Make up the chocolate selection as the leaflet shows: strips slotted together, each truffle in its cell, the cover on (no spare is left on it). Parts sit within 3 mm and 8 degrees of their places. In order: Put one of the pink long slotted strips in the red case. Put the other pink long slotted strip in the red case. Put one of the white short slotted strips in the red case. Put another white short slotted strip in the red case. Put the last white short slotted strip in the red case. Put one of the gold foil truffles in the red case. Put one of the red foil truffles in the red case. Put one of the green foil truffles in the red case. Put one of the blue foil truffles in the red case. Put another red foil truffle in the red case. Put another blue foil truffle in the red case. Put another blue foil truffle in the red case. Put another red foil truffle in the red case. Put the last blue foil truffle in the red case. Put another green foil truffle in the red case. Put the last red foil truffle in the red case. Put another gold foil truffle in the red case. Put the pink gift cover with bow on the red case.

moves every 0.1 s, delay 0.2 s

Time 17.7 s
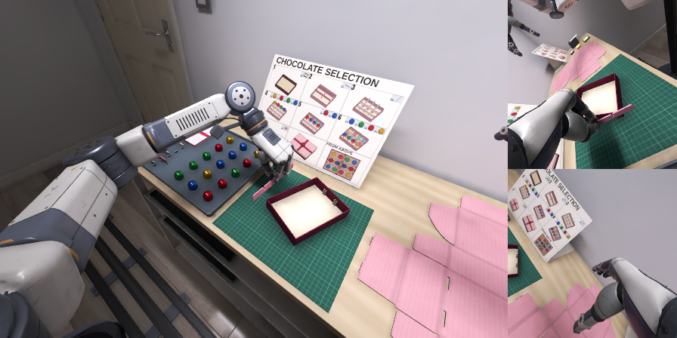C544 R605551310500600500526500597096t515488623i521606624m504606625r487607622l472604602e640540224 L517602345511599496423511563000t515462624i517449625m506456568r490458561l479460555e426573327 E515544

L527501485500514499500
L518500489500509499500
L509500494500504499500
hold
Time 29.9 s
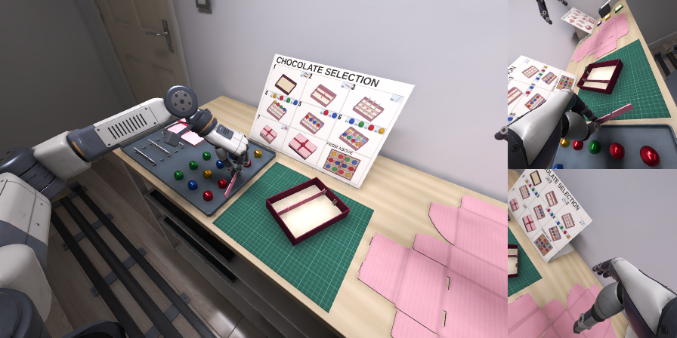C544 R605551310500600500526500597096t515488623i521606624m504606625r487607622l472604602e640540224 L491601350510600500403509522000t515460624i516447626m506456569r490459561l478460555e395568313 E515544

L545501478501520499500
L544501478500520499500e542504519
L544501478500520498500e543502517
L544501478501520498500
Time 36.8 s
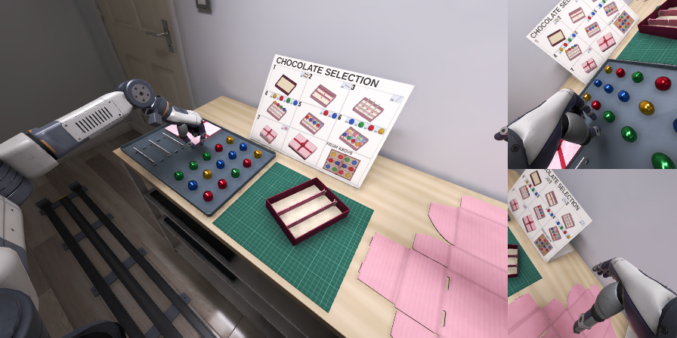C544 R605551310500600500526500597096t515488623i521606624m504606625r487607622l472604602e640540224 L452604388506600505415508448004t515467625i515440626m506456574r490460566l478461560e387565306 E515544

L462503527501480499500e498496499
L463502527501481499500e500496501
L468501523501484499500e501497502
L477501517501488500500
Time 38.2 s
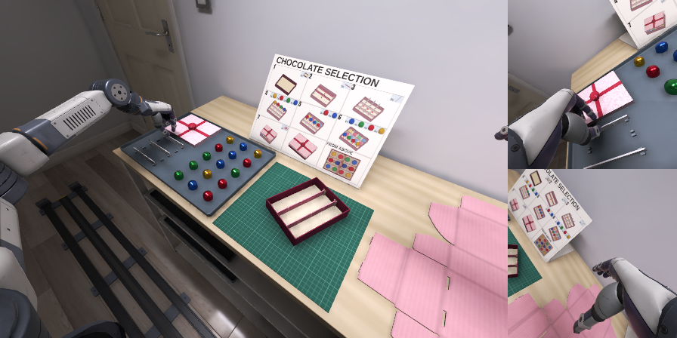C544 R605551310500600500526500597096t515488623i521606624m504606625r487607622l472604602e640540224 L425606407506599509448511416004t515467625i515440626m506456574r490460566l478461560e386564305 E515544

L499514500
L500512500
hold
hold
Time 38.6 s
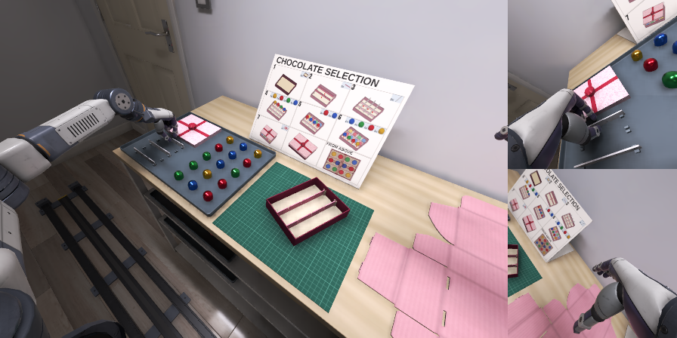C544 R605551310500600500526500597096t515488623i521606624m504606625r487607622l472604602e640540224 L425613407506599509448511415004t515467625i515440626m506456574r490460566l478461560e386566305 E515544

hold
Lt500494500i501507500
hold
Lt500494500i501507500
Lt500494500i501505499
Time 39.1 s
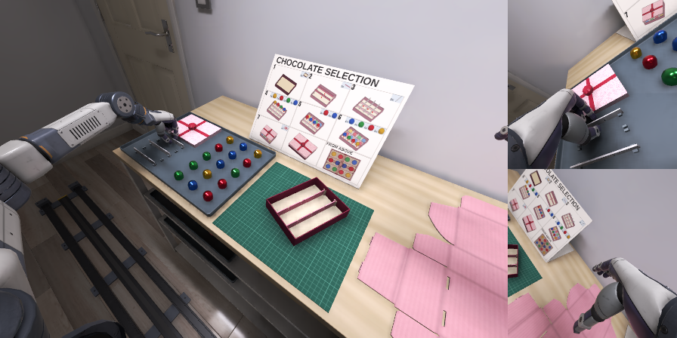C544 R605551310500600500526500597096t515488623i521606624m504606625r487607622l472604602e640540224 L425614407506599509448511415000t515465625i516442626m506456574r490460566l478461560e386566305 E515544

L500501500t500497499i500504499
L500503500t501496498i501506498m500500498r500500498l501500498
Lm500500497r500500497
Lt500495498i501507498l501500497
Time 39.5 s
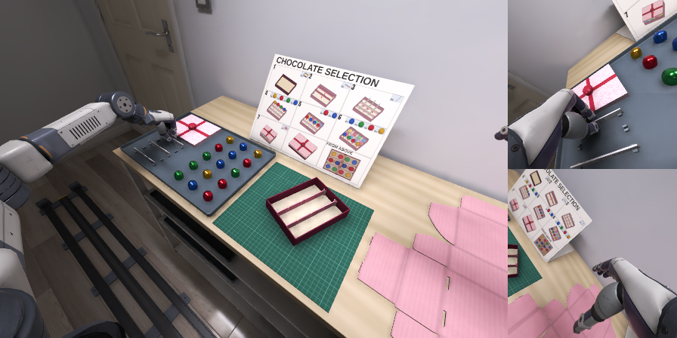C544 R605551310500600500526500597096t515488623i521606624m504606625r487607622l472604602e640540224 L425614407506599509448511415000t515461625i516446626m506456574r490460566l478461560e386566305 E515544

L500498500m500500497r500499497
L500490500l500499498
L500481500
L501475499
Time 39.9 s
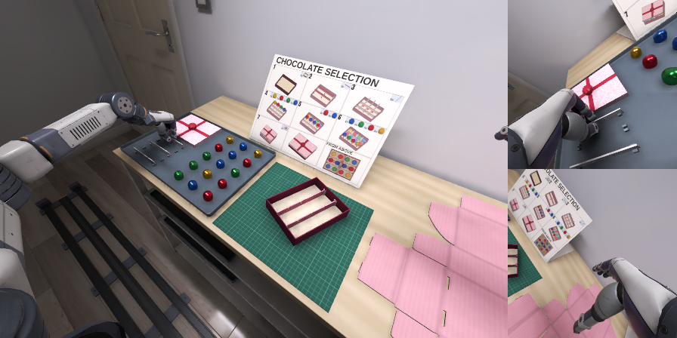C544 R605551310500600500526500597096t515488623i521606624m504606625r487607622l472604602e640540224 L425614407506599509448511415000t515461624i516448626m507456570r490460563l479461557e386566305 E515544

L508474494501501501500
L520475484501502501500
L532481474501504501500
L540489467500505500500
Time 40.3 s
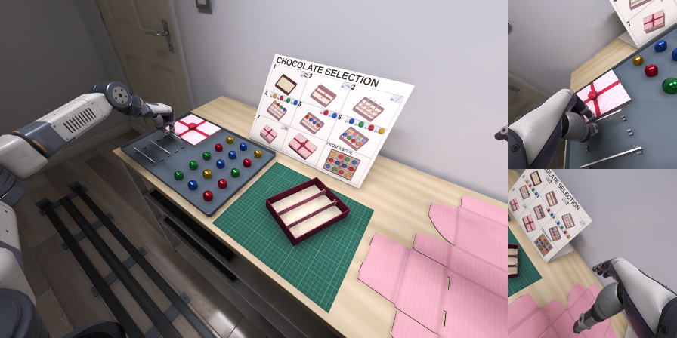C544 R605551310500600500526500597096t515488623i521606624m504606625r487607622l472604602e640540224 L426605406506599510448511415000t515461624i517448626m507456569r490459561l479460556e385564304 E515544

L544496464500506500500e492495491
L545500464500505500500e494496493
L546501463501505501500e497499496
L546502463501506501500t502494499i501505499m500500499r500500499l500500499e499499499
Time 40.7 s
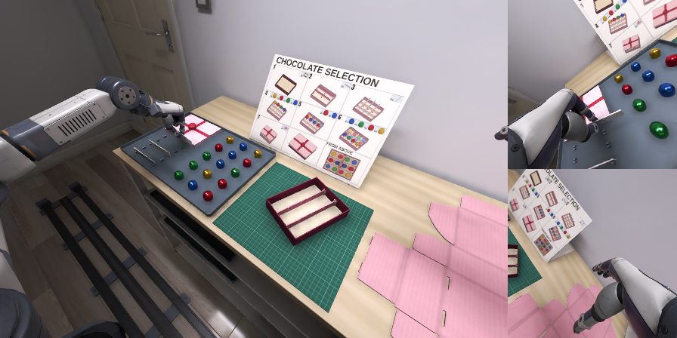C544 R605551310500600500526500597096t515488623i521606624m504606625r487607622l472604602e640540224 L441600394505599510443511419000t515461624i517448626m507456569r490459561l479460556e381562300 E515544

L546502463500506500500e502500503
L545501464500506500500
L545501463500506500500
L545502463501506501500
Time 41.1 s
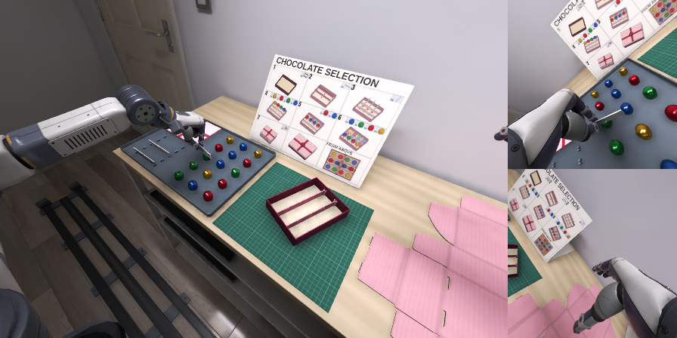C544 R605551310500600500526500597096t515488623i521606624m504606625r487607622l472604602e640540224 L459600379505599511437512423000t515462625i517449626m507456568r490459561l478460555e381561300 E515544

L546502463501505501500
L546502464501505501500
L546501463500506500500
L546501463500506500500
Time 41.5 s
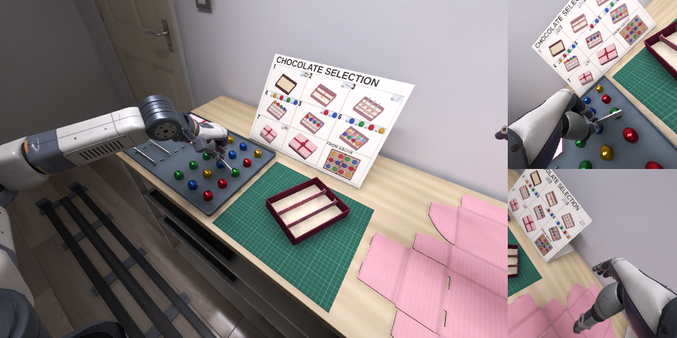C544 R605551310500600500526500597096t515488623i521606624m504606625r487607622l472604602e640540224 L478601365505599512431512429000t515462625i517449625m507456568r490459560l478460555e385563304 E515544

L545501463500506500500
L546502462501506501500e533508524
L546502463501505501500e537507525
L546501463501505501500
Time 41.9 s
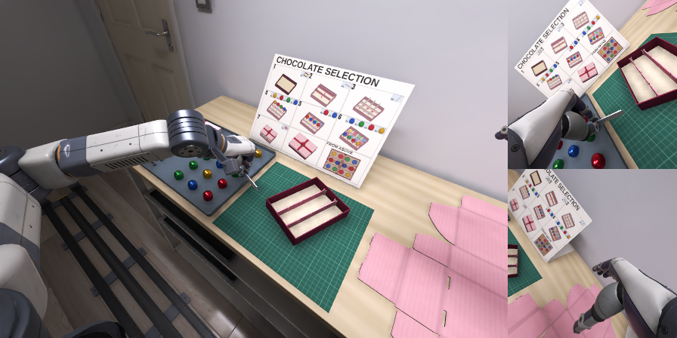C544 R605551310500600500526500597096t515488623i521606624m504606625r487607622l472604602e640540224 L496601350505599513426512434000t515462625i517449626m507456568r490459560l478460555e394567312 E515544

L544502464500505501500
L542501465501506501500
L536501471501505500500
L527500478
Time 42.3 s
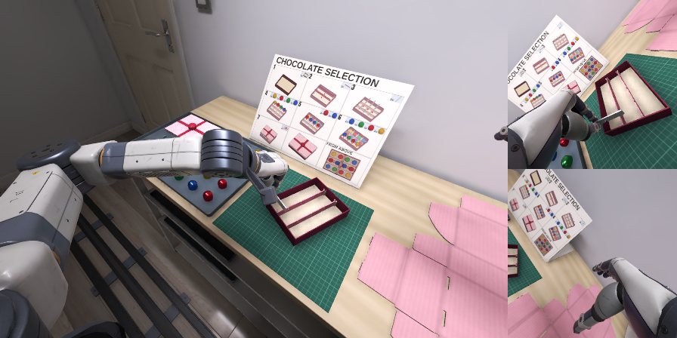C544 R605551310500600500526500597096t515488623i521606624m504606625r487607622l472604602e640540224 L514602335505599513421512440000t515462625i517449626m507456568r490459560l478460555e410571322 E515544

L516501487500502500500
hold
hold
L500500500
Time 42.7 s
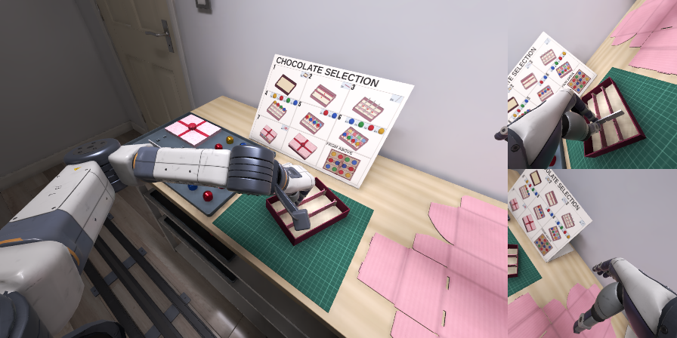C544 R605551310500600500526500597096t515488623i521606624m504606625r487607622l472604602e640540224 L526603325505599514418512444000t515462625i517449626m507456568r490459560l478460555e424573327 E515544

hold
hold
hold
hold
L500502501498498503500
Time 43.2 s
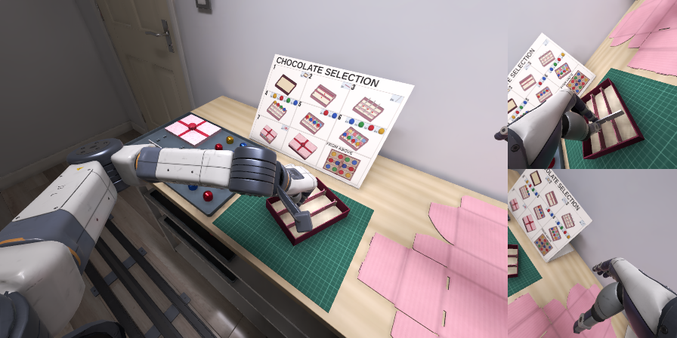C544 R605551310500600500526500597096t515488623i521606624m504606625r487607622l472604602e640540224 L526603325505599514418512445000t515462625i517449626m507456568r490459560l478460555e424573327 E515544

L501504503497497505500
L502505503498497505500
L501506502499498503500
L501506500
L501505499499499500500
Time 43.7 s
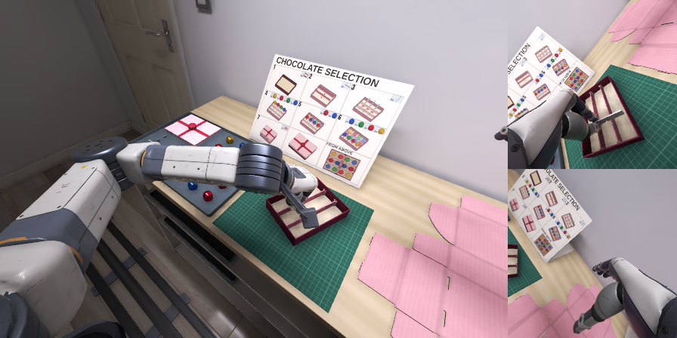C544 R605551310500600500526500597096t515488623i521606624m504606625r487607622l472604602e640540224 L526604326500599511419506442000t515462625i517449626m507456568r490459560l478460555e427573328 E515544

L501505498497499499500e498500500
L500504500495500498500
L499505501495500497500
L498505501495500497500
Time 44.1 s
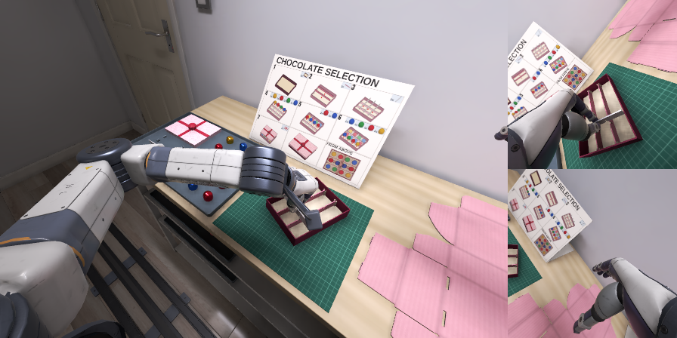C544 R605551310500600500526500597096t515488623i521606624m504606625r487607622l472604602e640540224 L527606326499600509420505440000t515462625i517449626m507456568r490459560l478460555e428574328 E515544

L498508500
L498509500
L499510500
L499508500
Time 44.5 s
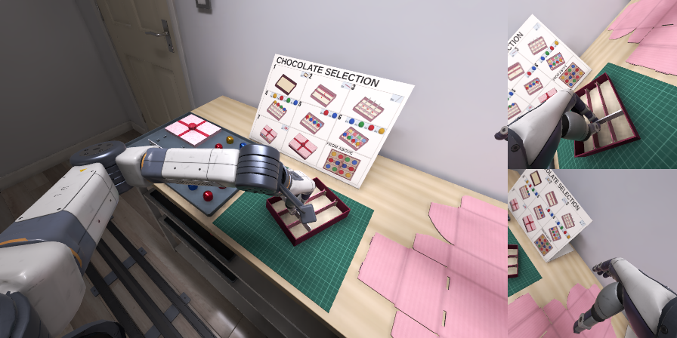C544 R605551310500600500526500597096t515488623i521606624m504606625r487607622l472604602e640540224 L526608326502600503420504440000t515462625i517449626m507456568r490459560l478460555e425575327 E515544

L501505501
L502502502
L503501502
hold
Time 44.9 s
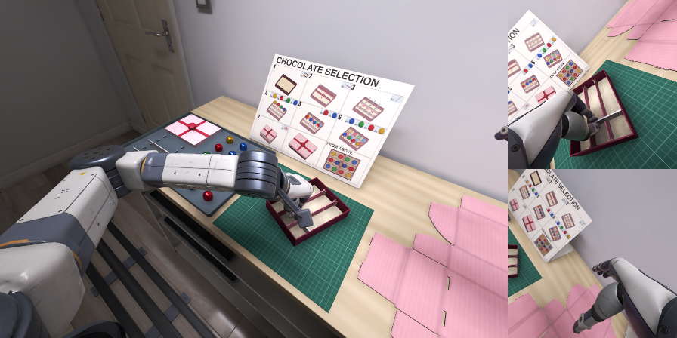C544 R605551310500600500526500597096t515488623i521606624m504606625r487607622l472604602e640540224 L526612326502600503420504440000t515462625i517449626m507456568r490459560l478460555e424577326 E515544

L501501500
L500503500
L499505499
L499505499
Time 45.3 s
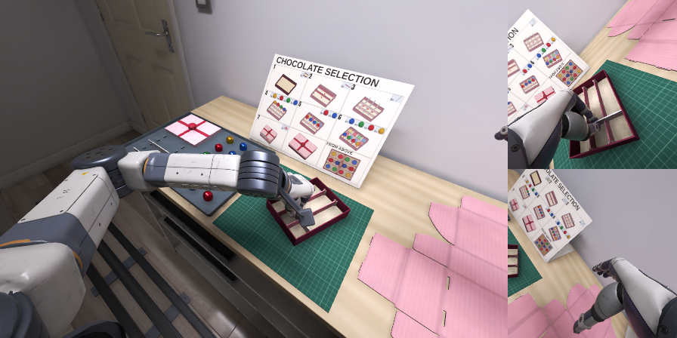C544 R605551310500600500526500597096t515488623i521606624m504606625r487607622l472604602e640540224 L527612326502600503420504440000t515462625i517449625m507456568r490459560l478460555e425577326 E515544

L499503499
hold
hold
hold
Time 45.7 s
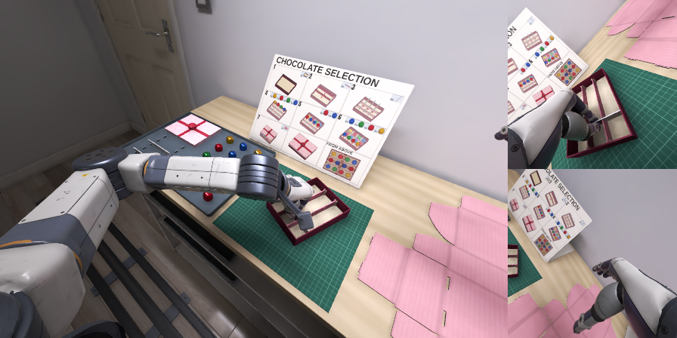C544 R605551310500600500526500597096t515488623i521606624m504606625r487607622l472604602e640540224 L527613326502600503420504440000t515462625i517449625m507456568r490459560l478460555e424578326 E515544

Lt500493498i500503499
hold
hold
Lt500496499i500502500
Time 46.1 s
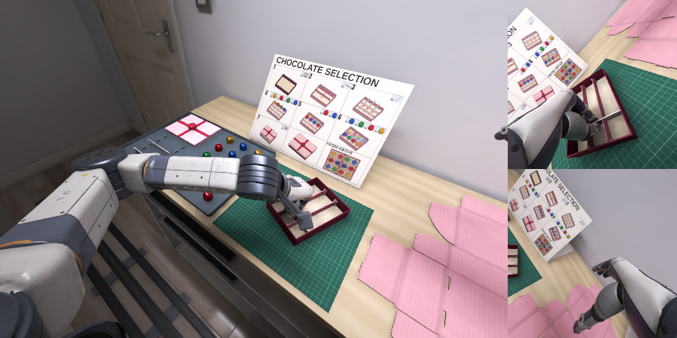C544 R605551310500600500526500597096t515488623i521606624m504606625r487607622l472604602e640540224 L526613326502600503420504440000t515462625i517449625m507456568r490459560l478460555e424578326 E515544

Lt501500500i501500500
Lt500503500i500498500
Lt501505500i500497500
Lt500509500i498491500m500500502r500500501l500500501
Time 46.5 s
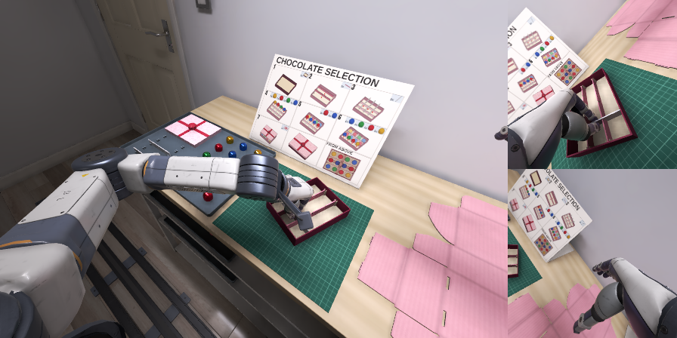C544 R605551310500600500526500597096t515488623i521606624m504606625r487607622l472604602e640540224 L526614326502600503420504440000t515462625i517447626m507456568r490459560l478460555e424578326 E515544

Lt500505500m500500504r500500502l501501502
Lt500501500i499495500m500500502r500501503l501501504
Lm500500502r500501503l501501503
L500493500m500500502r500500502
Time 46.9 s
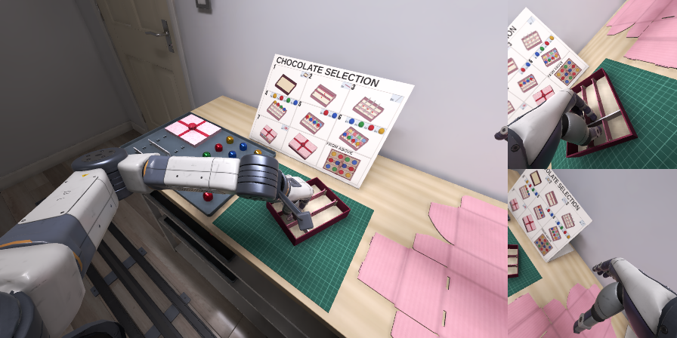C544 R605551310500600500526500597096t515488623i521606624m504606625r487607622l472604602e640540224 L526614326502600503420504440006t515469625i515440626m507456571r490459562l478461556e424578325 E515544

L500482500r500500502l500500501
L494473504r500500502
L482469512500498500500m500500501l500500501
L468474521500497500500
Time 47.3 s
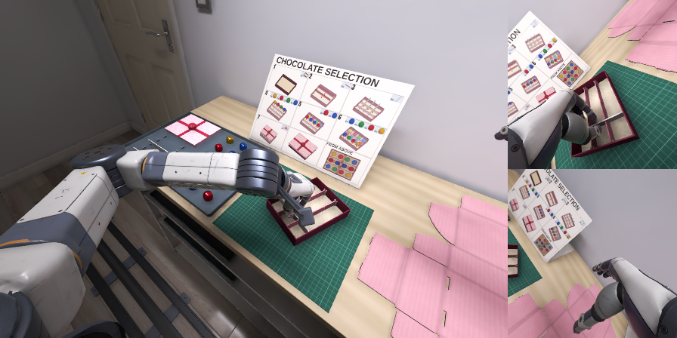C544 R605551310500600500526500597096t515488623i521606624m504606625r487607622l472604602e640540224 L526609326502600503420504440004t515467625i515440626m507456573r490460565l479461559e424577326 E515544

L457484527500496499500
L451495530501495499500e449489478
L449500532501495499500
L450502532501495500500
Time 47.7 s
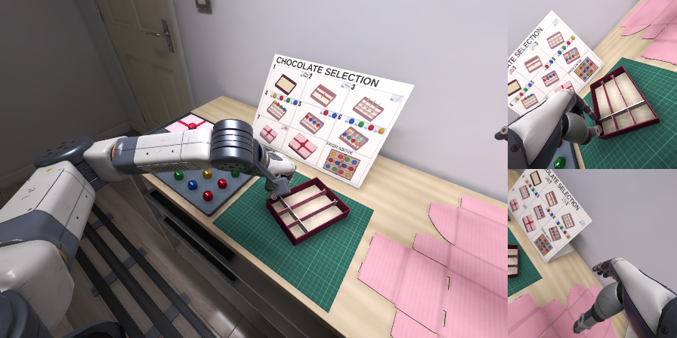C544 R605551310500600500526500597096t515488623i521606624m504606625r487607622l472604602e640540224 L513601335503600504423505437004t515467625i515440626m507456574r490460566l479461560e413570324 E515544

L450503532500495500500
L449503531500495500500
L448503532501495499500
L449503531501495499500
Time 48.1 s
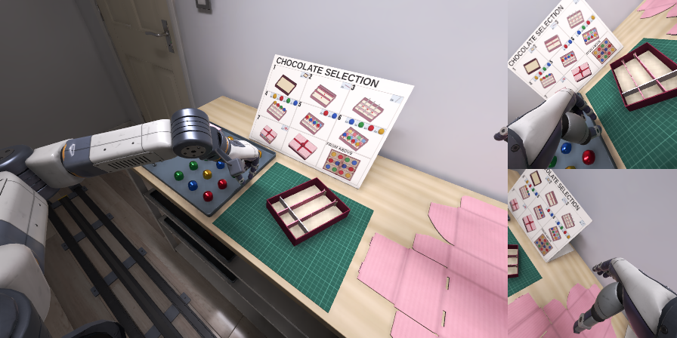C544 R605552310500600500526500597096t515488623i521606624m504606625r487607622l472604602e640540224 L493601347503600505427506432004t515467625i515440626m507456574r490460566l479461560e395567313 E515544

L450503532501495499500
L451503532501495500500
L450503532501495500500
L449502532500495499500
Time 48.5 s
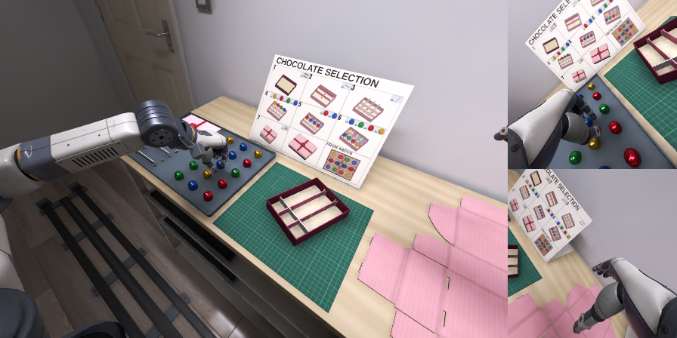C544 R605552310500600500526500597096t515488623i521606624m504606625r487607622l472604602e640540224 L472603360504600506432507427004t515467625i515440626m507456574r490460566l479461560e382564301 E515544

L449502532500495499500
L449503532501495499500
L450503532501495500500e494493492
L449503532501495500500
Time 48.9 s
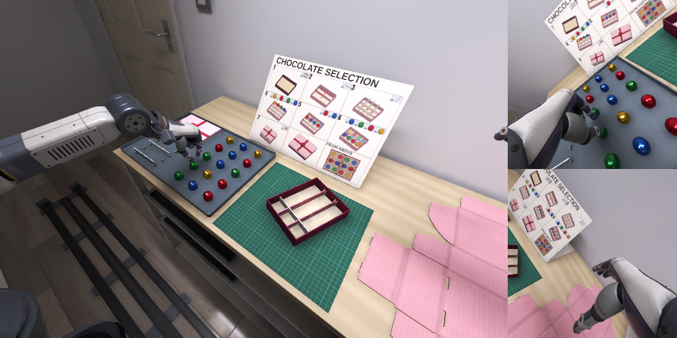C544 R605552310500600500526500597096t515488623i521606624m504606625r487607622l472604602e640540224 L452604373505600507437508422004t515467625i515440626m507456574r490460566l479461560e377562294 E515544

L450502532501495499500
L450504531501495499500
L453503529501495500500
L460502525501495500500
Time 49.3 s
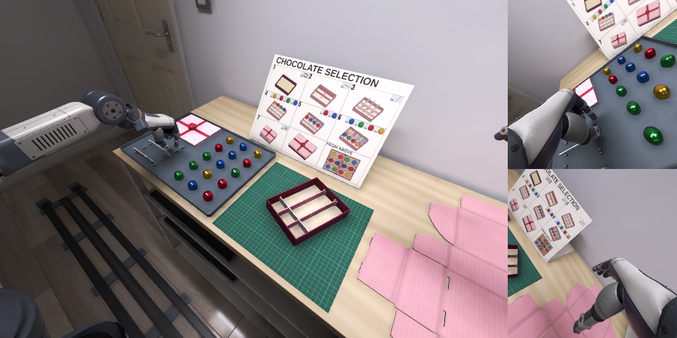C544 R605551310500600500526500597096t515488623i521606624m504606625r487607622l472604602e640540224 L432605386506600508443510418004t515467625i515440626m507456574r490460566l479461560e375560291 E515544

L471501518
L483501511500498500500
L492500505
hold
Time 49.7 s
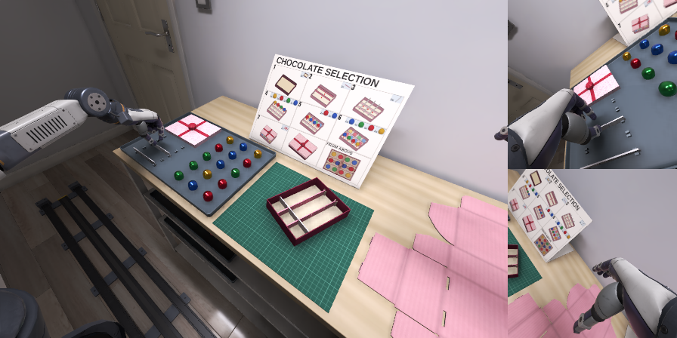C544 R605551310500600500526500597096t515488623i521606624m504606625r487607622l472604602e640540224 L417605395506599509447511416004t515467625i515440626m507456574r490460566l479461560e376561293 E515544

hold
hold
hold
L500506500
L501512500501500500500
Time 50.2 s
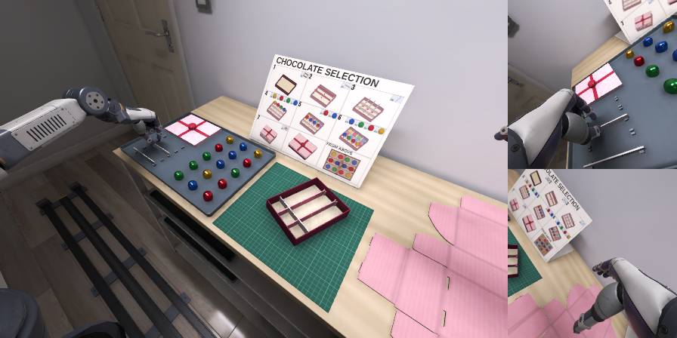C544 R605551310500600500526500597096t515488623i521606624m504606625r487607622l472604602e640540224 L416605395505599509448510415004t515467625i515440626m507456574r490460566l479461560e376561293 E515544

L501516500
L500515501
L500514500
L500512500
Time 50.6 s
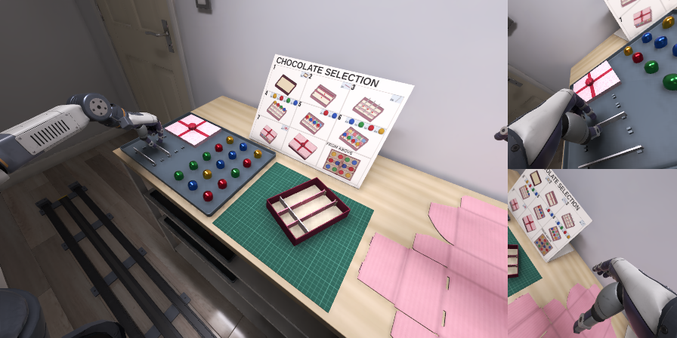C544 R605551310500600500526500597096t515488623i521606624m504606625r487607622l472604602e640540224 L416610395505599510448511415004t515467625i515440626m507456574r490460566l479461560e376562293 E515544

L500507500
hold
hold
Lt500493500i501506500
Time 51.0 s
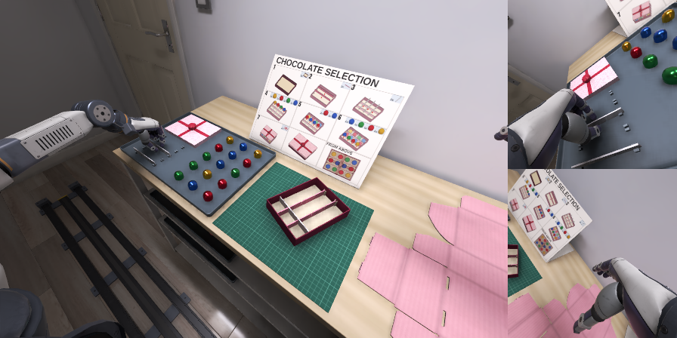C544 R605551310500600500526500597096t515488623i521606624m504606625r487607622l472604602e640540224 L416614396505599510448511415004t515467625i515440626m507456574r490460566l479461560e377563293 E515544

hold
Lt500493499i501507499
Li501505499
Lt500494498i501506498m500500499r500500499l500499499
L500501500m500500497r500500497l501499498
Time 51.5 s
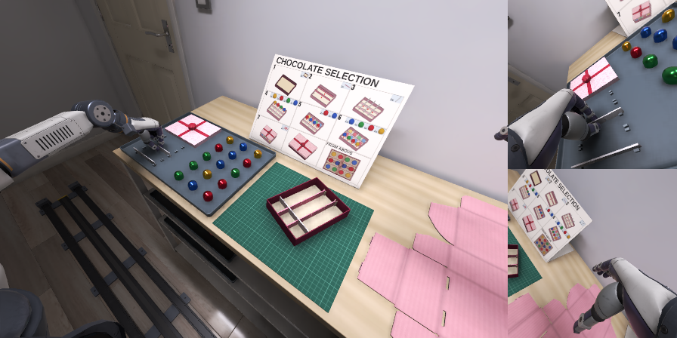C544 R605551310500600500526500597096t515488623i521606624m504606625r487607622l472604602e640540224 L416614396505599510448511415000t516461625i516445626m507456574r490460566l479461560e377563293 E515544

L500503500l501500497
Li500504499m500500497r500500497l500500497
L500500500m500500497r500499498
L500493500r500499498
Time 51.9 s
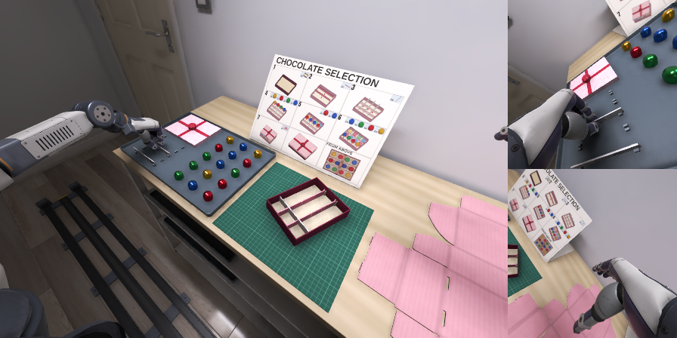C544 R605551310500600500526500597096t515488623i521606624m504606625r487607622l472604602e640540224 L416614396505599510448511415000t515460624i517447625m507456571r490460564l479461558e377563293 E515544

L500484500
L501476500
L505473497
L518474490500501500500
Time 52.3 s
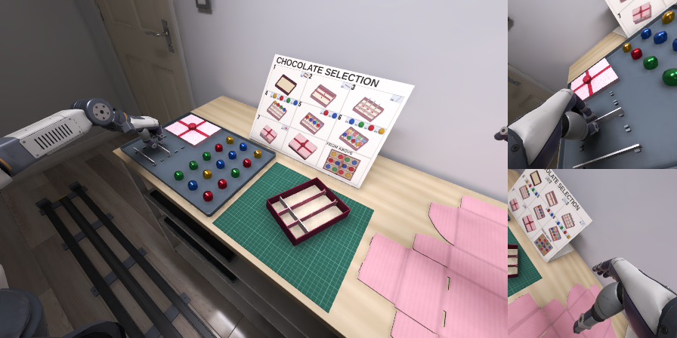C544 R605551310500600500526500597096t515488623i521606624m504606625r487607622l472604602e640540224 L416612395505599510448511415000t515460624i516447626m507456569r490459561l478461556e377563293 E515544

L533478482500503500500
L545486476501505500500e497492497
L551494472501506501500
L553499471501505501500
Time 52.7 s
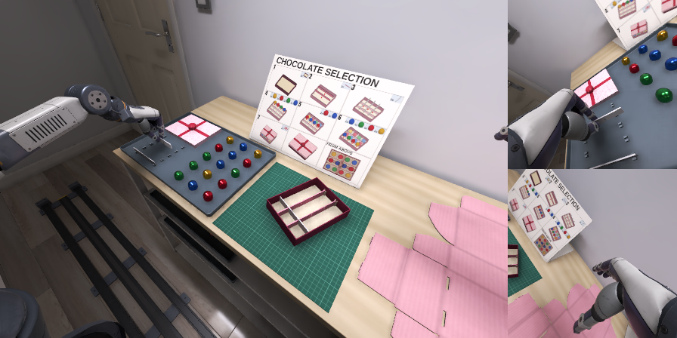C544 R605551310500600500526500597096t515488623i521606624m504606625r487607622l472604602e640540224 L423602392506599510447511416000t515460624i516447626m507456569r490459561l478461556e376561292 E515544

L553501471500505500500
L554502471500505500500
L554502470500506500500
L555502470501506500500
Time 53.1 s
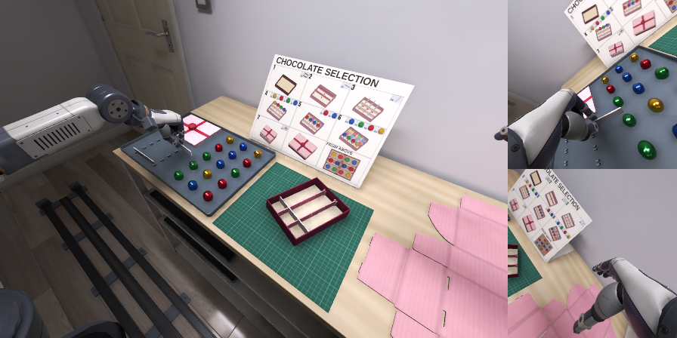C544 R605551310500600500526500597096t515488623i521606624m504606625r487607622l472604602e640540224 L443600381505599511441512420000t515460624i516447626m507456569r490459561l478461556e375560292 E515544

L554502470501506501500
L554501471501505501500
L553501471500505501500e519508523
L554501471500506500500e524506526
